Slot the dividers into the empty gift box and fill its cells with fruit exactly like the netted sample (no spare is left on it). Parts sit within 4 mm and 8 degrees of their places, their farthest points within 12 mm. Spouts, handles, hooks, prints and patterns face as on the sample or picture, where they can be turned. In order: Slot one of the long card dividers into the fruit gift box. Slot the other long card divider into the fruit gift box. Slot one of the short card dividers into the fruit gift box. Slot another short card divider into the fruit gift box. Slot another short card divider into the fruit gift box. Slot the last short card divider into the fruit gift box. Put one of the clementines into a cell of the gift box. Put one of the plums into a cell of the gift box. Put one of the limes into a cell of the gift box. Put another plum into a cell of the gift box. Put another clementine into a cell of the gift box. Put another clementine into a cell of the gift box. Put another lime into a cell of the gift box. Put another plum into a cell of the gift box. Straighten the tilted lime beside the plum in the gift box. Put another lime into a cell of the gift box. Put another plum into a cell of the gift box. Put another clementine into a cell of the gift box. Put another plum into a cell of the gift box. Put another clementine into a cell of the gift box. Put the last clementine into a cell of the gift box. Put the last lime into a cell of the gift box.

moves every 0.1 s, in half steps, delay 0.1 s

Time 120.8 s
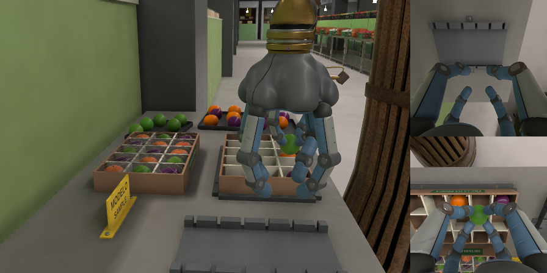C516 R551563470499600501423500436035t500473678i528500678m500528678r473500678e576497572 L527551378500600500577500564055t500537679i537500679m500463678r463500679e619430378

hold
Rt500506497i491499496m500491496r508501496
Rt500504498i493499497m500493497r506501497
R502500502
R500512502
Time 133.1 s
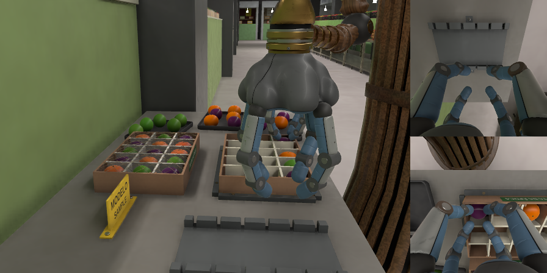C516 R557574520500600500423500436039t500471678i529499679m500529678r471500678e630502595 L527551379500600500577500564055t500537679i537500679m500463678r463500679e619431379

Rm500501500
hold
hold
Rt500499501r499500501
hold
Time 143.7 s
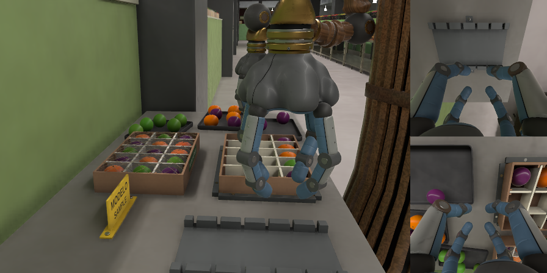C516 R538563553500600499423500436048t500466679i534500679m500534679r466500679e633502596 L527551379500600500577500564055t500537679i537500679m500463678r463500679e619431379

R466502607
R466502607i501500500m500501500r499500500
R466500607
R466500607
R466500607
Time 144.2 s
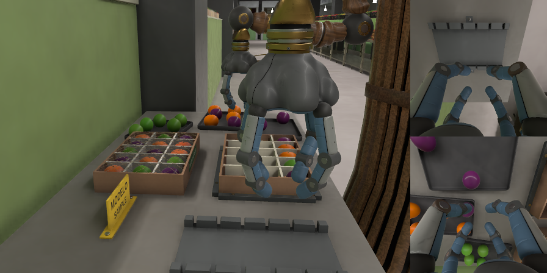C516 R528564582500600499423500436049t500466679i534500679m500534679r466500679e631502597 L527551379500600500577500564055t500537679i537500679m500463678r463500679e619431378

R468502608
R469502606
R466500607t500499500
R466500607
R467500605
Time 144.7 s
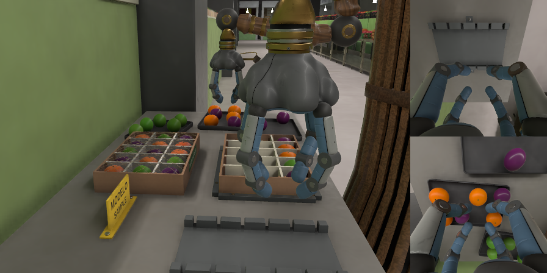C516 R518564611500600499423500436050t500466679i535500679m500535679r465500679e621504597 L527551379500600500577500564055t500537679i537500679m500463678r463500679e619431378

R469502604
R470502598
R477500575
R486498550
R495500524
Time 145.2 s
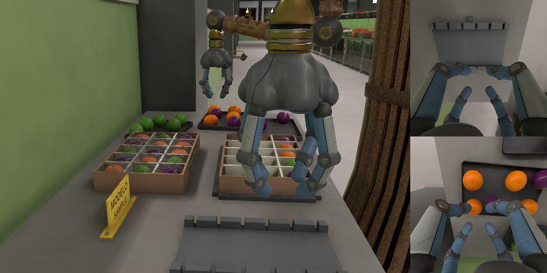C516 R509565637500600499423500436050t500465679i535500679m500535679r465500679e606504600 L527551379500600500577500564055t500537679i537500679m500463678r463500679e619431378

R500500508
hold
hold
R500510500
R500524500500498500500
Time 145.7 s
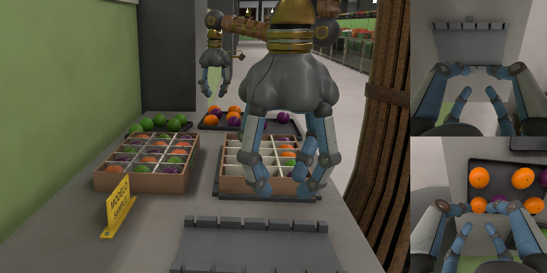C516 R509565640500600500423500436050t500465679i535500679m500535679r465500679e604504600 L527551378500600500577500564055t500537679i537500679m500463678r463500679e619431378

R500542502500496500500
R500550500500494500500
R502546500
R502536502500496502500t500503500i497500500m500498500r503500500
R502522502t500505500i495500500m500495500r505500500
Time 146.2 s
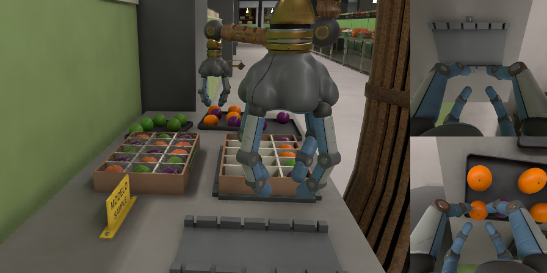C516 R508575639501600500425501434050t500465679i535500679m500535679r465500679e604504600 L527551379500600500577500564055t500537679i537500679m500463678r463500679e619431378

R502512502t500505500i495500500r505500500
Rt500505500i495500500m500495500r505500500
Rt500505500i495500500m500495500r505500500
Rt500502499i497500499m500498499r503500499
Rt500504497i493500496m500494496r507500496
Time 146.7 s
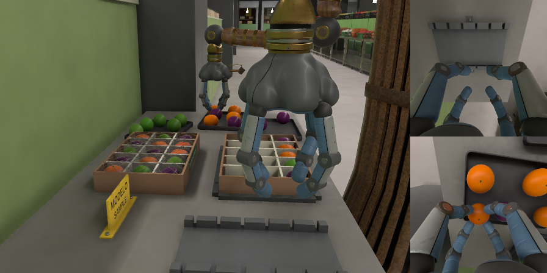C516 R508578639500600500426500433039t500471679i529500680m500529679r471500680e605504600 L527551379500600500577500564055t500537679i537500679m500463678r463500679e619431378

Rt500507496i489500494m500489494r511500494
hold
Rm500491496
R502498502
R502492502
R502482502
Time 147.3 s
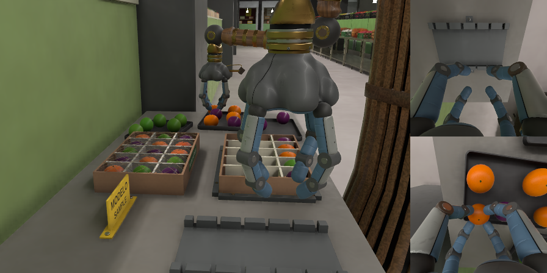C516 R508578639500600500426500433036t500472678i528500678m500528678r472500678e605504600 L527551379500600500577500564055t500537679i537500679m500463678r463500679e619431378

R502468502
R502460500
R502472500
R502490502
hold
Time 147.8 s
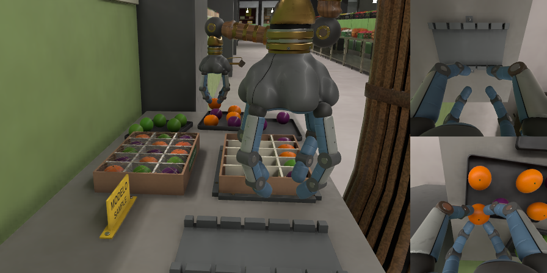C516 R508571639500600500426500433036t500472678i528500678m500528678r472500678e605504600 L527551379500600500577500564055t500537679i537500679m500463678r463500679e619431378

hold
R502482502
R503464496
R504456468
R508458438
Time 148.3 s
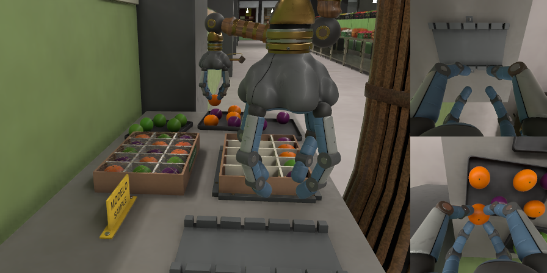C516 R508566638500600500426500433036t500472678i528500678m500528678r472500678e605504600 L527551379501600500577500564055t500537679i537500679m500463678r463500679e619431378

R511474415
R512490398500502500500
R515500393
R513500394
R513502394r510499495
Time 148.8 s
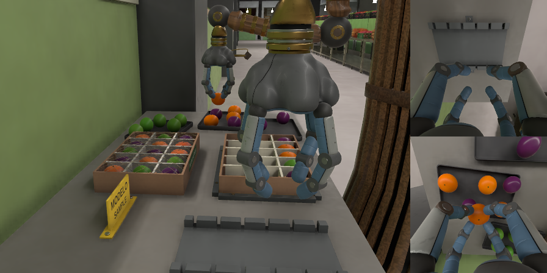C516 R512562612500600501425500433036t500472678i528500678m500528678r472500678e614504598 L527551378500600500577500564055t500537679i537500679m500463678r463500679e619431378

R513500394498502500500
R513500394
R513498394
R513500394
R513500394498502500500
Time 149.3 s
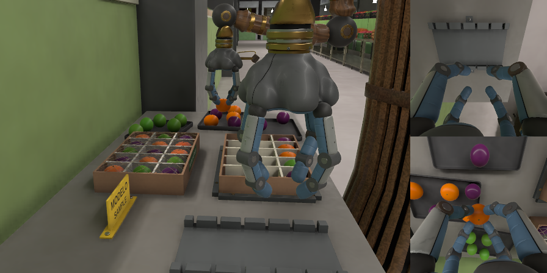C516 R515562583500600501425501434036t500472678i528500678m500528678r473500678e618504597 L527551379501600500577500564055t500537679i537500679m500463678r463500679e619431378

R513498394
R513498394
R513500394
R515500395
R513498394496502499500
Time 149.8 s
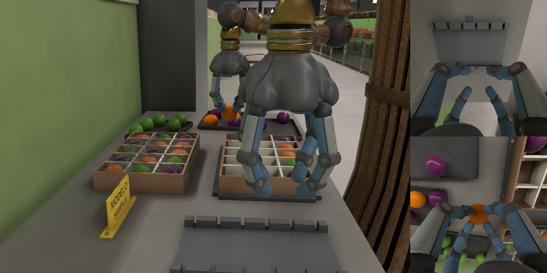C516 R519562553500600501424501435036t500472678i528500678m500528678r473500678e614504596 L527551379501600500577500564055t500537679i537500679m500463678r463500679e619431378

R513498394
R513498396
R513502405
R509512436
R504520470
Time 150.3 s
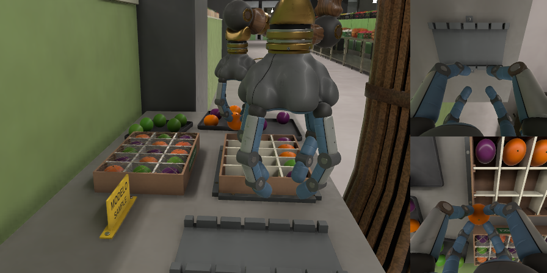C516 R522563525500600501423501436036t500472678i528500678m500528678r473500678e603504591 L527551378501600500577500564055t500537679i537500679m500463678r463500679e619431378

R502514492m500492497r509498496
hold
hold
hold
R502514502
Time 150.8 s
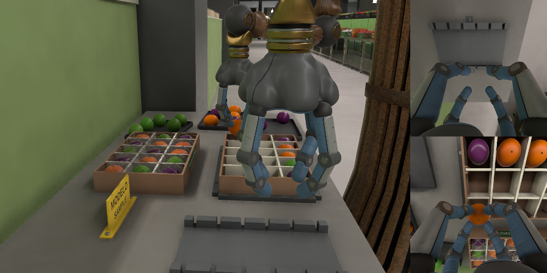C516 R523565523500600500423500436036t500472678i528500678m500528678r473499678e602504591 L527551379500600500577500564055t500537679i537500679m500463678r463500679e619430378

R499528504
R501534504
R501530504
R502522502
R502512502t500505497i492500496m500494497r507499497
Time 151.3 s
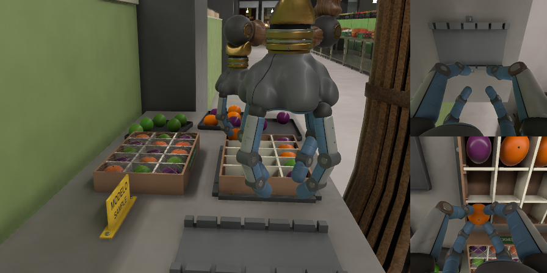C516 R522573523501600500423500436036t500472678i528500678m500528678r473499678e602504591 L527551379500600500577500564055t500537679i537500679m500463678r463500679e619431378

Rt500502499i497500499m500498499r502500499
Rt500499500i501500500m500501500r499500500
Rt500499500i501500500m500501500r499500500
Rt500498500i502500500m500502500r498500500
Rt500497500i504500500m500503500r496500500
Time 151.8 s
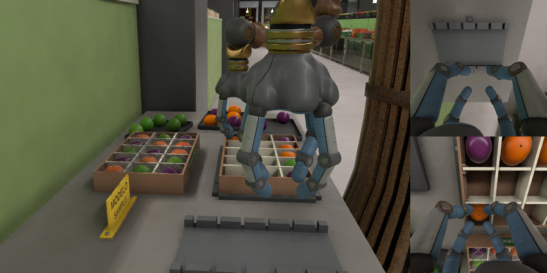C516 R522574523500600500423500436038t500471678i529500678m500529678r471500678e602504591 L527551379500600500577500564055t500537679i537500679m500463678r463500679e619430378

Rt500497500m500504500
Rt500497501m500503501
Rr498500501
hold
hold
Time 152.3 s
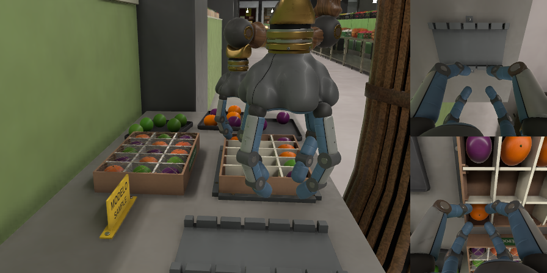C516 R522574523500600500423500436047t500467679i533500678m500533679r467500679e602504591 L527551379500600500577500564055t500537679i537500679m500463678r463500679e619431378

R500484502i501500501
R499466506
R490450520
R478444540
R463464564
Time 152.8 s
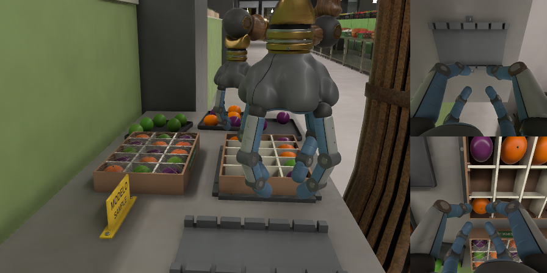C516 R521566526500600500423500436047t500466679i534500679m500533679r467500679e602504591 L527551379500600500577500564055t500537679i537500679m500463678r463500679e619431378

R453490582
R447502591
R445502591
R447502591
R447502591
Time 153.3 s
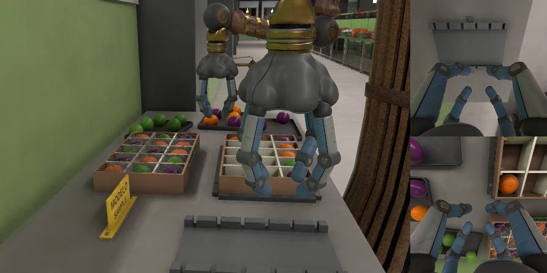C516 R507563548501600499424500436047t500466679i534500679m500533679r467500679e601504593 L527551379500600500577500564055t500537679i537500679m500463678r463500679e619431378

R447500589
R447500589
R447502591
R445502591
R447502589
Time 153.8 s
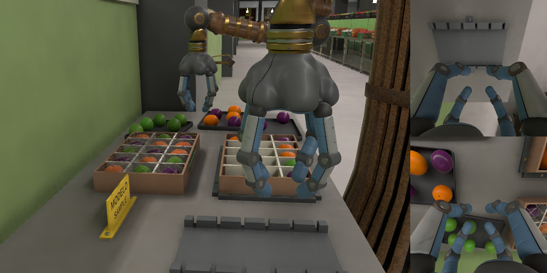C516 R492564572501600499424500435047t500466679i534500679m500533679r467500679e594504594 L527551379500600500577500564055t500537679i537500679m500463678r463500679e619431378

R447502589
R450502588
R453500582e453490519
R463498562
R480500541
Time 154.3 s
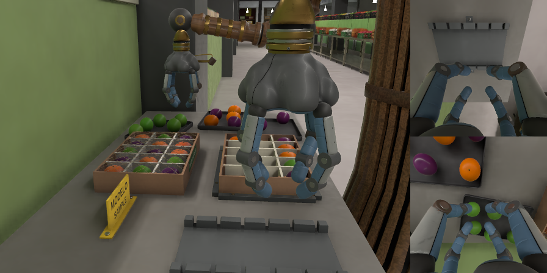C516 R477565595501600499424500436047t500466679i534500679m500533679r467500679e582502597 L527551379500600500577500564055t500537679i537500679m500463678r463500679e619431378

R493500517
R499498506
hold
hold
R502512502
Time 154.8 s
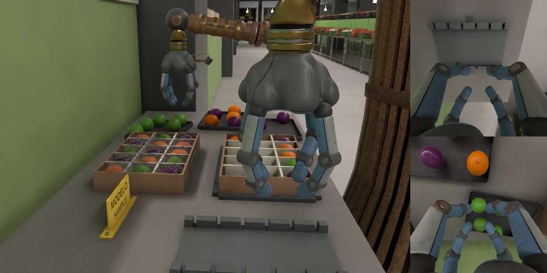C516 R475565598500600500424500436047t500466679i534500679m500533679r467500679e579501599 L527551378500600500577500564055t500537679i537500679m500463678r463500679e619431378

R502526502500496500500
R502540500500492500500
R502548500500488502500
R502546500500488502500
R502536502500492500500t500503500i496500500m500497500r503500500
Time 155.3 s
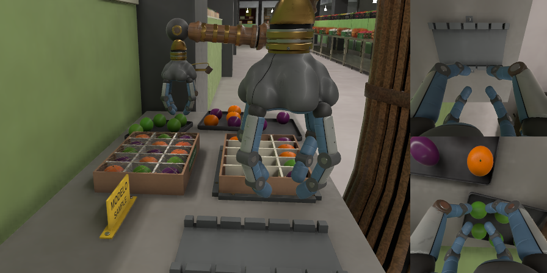C516 R475574598500600500428500431047t500466679i534500679m500533679r467500679e580501599 L527551379500600500577500564055t500537679i537500679m500463678r463500679e619431378

R502522502500496500500t500506500i494500500m500495500r505500500
R502512502i494500500m500495500r506500500
Rt500506500i494500500m500495500r506500500
Rt500501499i498500499m500498499r502500499
Rt500504498i494500497m500494497r505500497
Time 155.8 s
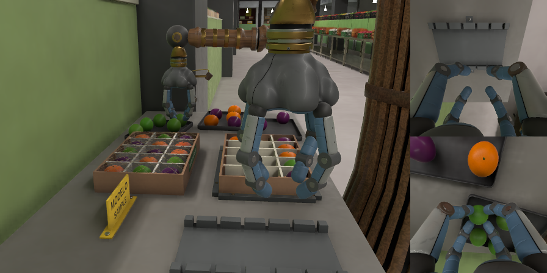C516 R475579598501600500430500429037t500472680i528500680m500529680r472500680e579501599 L527551379500600500577500564055t500537679i537500679m500463678r463500679e619431378

Rt500507496i490500494m500490494r510500494
Rt500508496i488500494m500489494r512500494
Ri489500495m500490495r511500495
hold
R502496502r510500496
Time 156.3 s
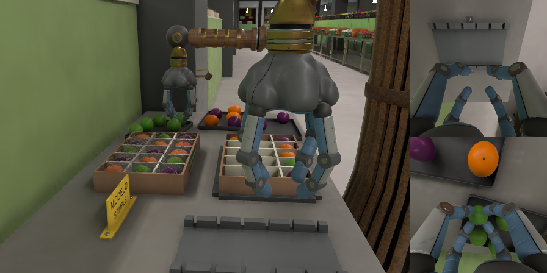C516 R475579598500600500430500429034t500473678i526500678m500527678r473500678e579501599 L527551379500600500577500564055t500537679i537500679m500463678r463500679e619431378

R502490502m499490496
R502482502
R502468502
R502458502
R502470502
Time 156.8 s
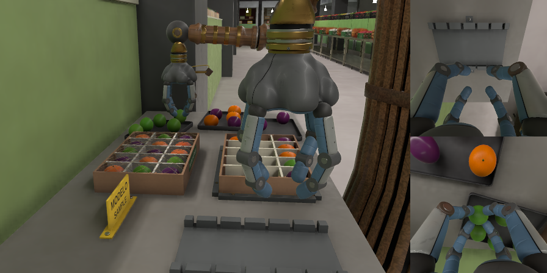C516 R475574598500600500430500429034t500473678i526500678m500527678r473500678e580501599 L527551379500600500577500564055t500537679i537500679m500463678r463500679e619431378

hold
hold
hold
R500484502
R504468499
R520456480
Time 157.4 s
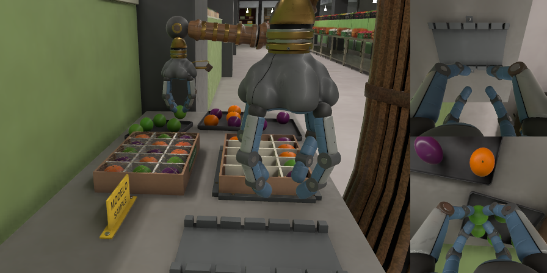C516 R475570598500600500430500429034t500473678i526500678m500527678r473500678e580501599 L527551379500600500577500564055t500537679i537500679m500463678r463500679e619431378

R537454458
R553470439500502500500
R564490427500504500500r510499496
R569500422
R569500422500502500500
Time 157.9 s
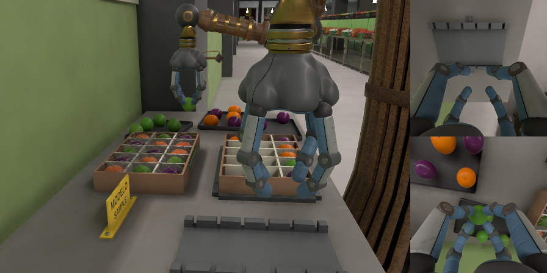C516 R486561585500600500429500430034t500473678i526500678m500527678r473500678e590503596 L527551379500600500577500564055t500537679i537500679m500463678r463500679e619431378

R569500422498504500500
R569502422498504498500
R566500424
R567500422498502500500
R569500422498502500500
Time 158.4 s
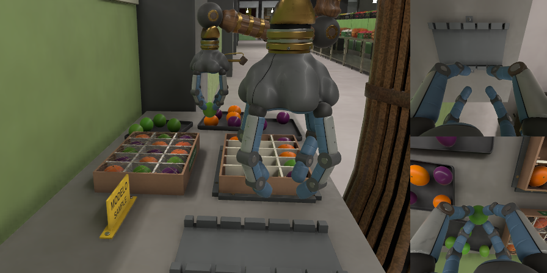C516 R504562563500600501427500432034t500473678i526500678m500527678r473500678e603504594 L527551379500600500577500564055t500537679i537500679m500463678r463500679e619431378

R569500422500504500500
R567498422
R567498422498502500500
R566500424498502498500i491501496m499490496r510498495
R566500424498504498500
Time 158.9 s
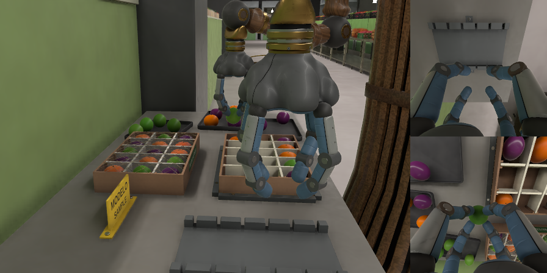C516 R523562541499600501425500434034t500473678i526500678m500527678r473500678e612504594 L527551379500600500577500564055t500537679i537500679m500463678r463500679e619431378

R566500426
R560502433498502500500
R542512455
R520522480
R507516495
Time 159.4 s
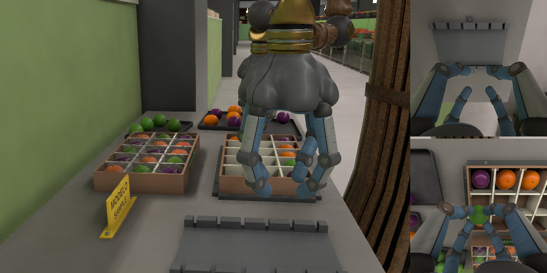C516 R539563522500600501423500436034t500473678i526500678m500527678r473499678e614504594 L527551378500600500577500564055t500537679i537500679m500463678r463500679e619431378

R502504500
hold
hold
R501512504
R501528504
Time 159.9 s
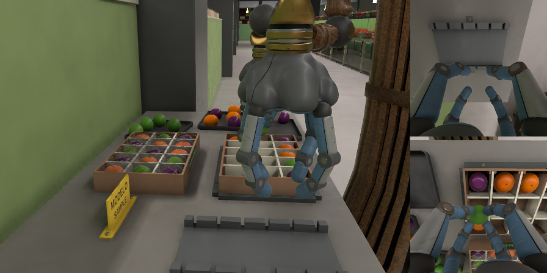C516 R539565521500600500423500436034t500473678i526500678m500527678r473499678e614504594 L527551379500600500577500564055t500537679i537500679m500463678r463500679e619431378

R502534502
R500532502
R502522502
R502512502t500505498i493500497m499493497r508500496
Rt500502499i498500499m500498499r503500499
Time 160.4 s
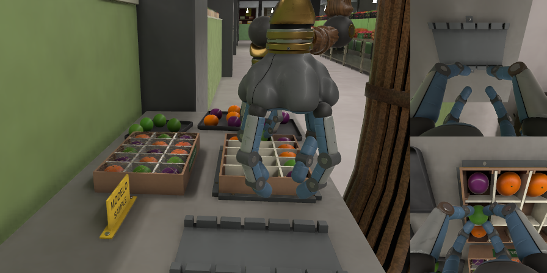C516 R539573521501600500423501436034t500473678i526500678m500527678r473499678e614504594 L527551379500600500577500564055t500537679i537500679m500463678r463500679e619431378

Rt500499500i501500500m500501500r499500500
Rt500499500i501500500m500501500r499500500
Rt500498500i502500500m500502500r498500500
Rt500497500i504500500m500503500r497500500
Rt500497500m500503500r497500500
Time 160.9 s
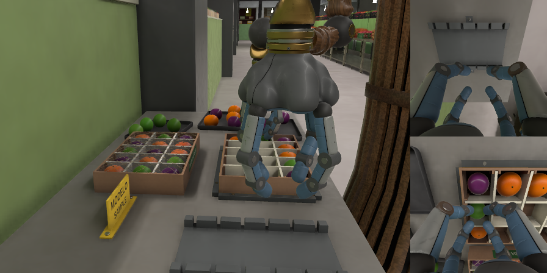C516 R539574521500600500423500436037t500472678i528500678m500528678r472499679e615504594 L527551379500600500577500564055t500537679i537500679m500463678r463500679e619431378

hold
Rt500499500m500502500r498501500
Ri501500500
hold
hold
R502482502
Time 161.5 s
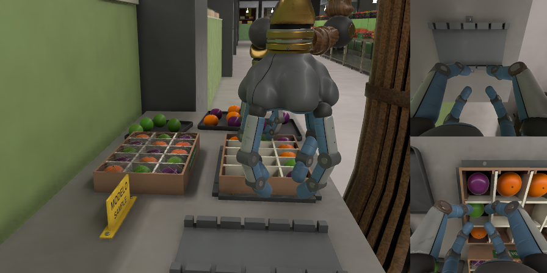C516 R539574521500600500423500436044t500469678i532500679m500532678r468500679e615504594 L527551379500600500577500564055t500537679i537500679m500463678r463500679e619431378

R501464506
R494450527
R487446555
R478466581
R474490601
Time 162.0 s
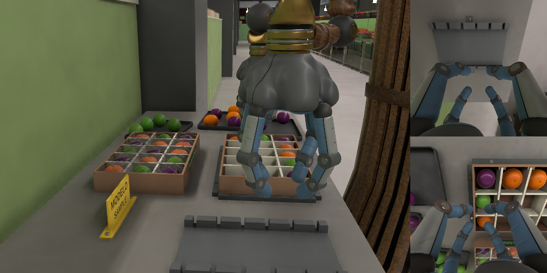C516 R537563529500600500424500436044t500469678i532500679m500532678r468500679e617504595 L527551379500600500577500564055t500537679i537500679m500463678r463500679e619431378

R472500609
R472502609e524496501
R470502610
R472504611
R472502609
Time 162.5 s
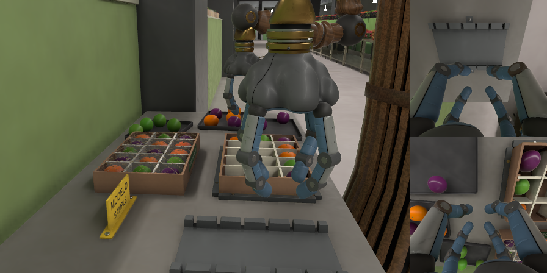C516 R529563558501600499424500436044t500469678i532500679m500532678r468500679e625503597 L527551379500600500577500564055t500537679i537500679m500463678r463500679e619431379

R470502608
R470502606
R472500607
R472500609
R472502609
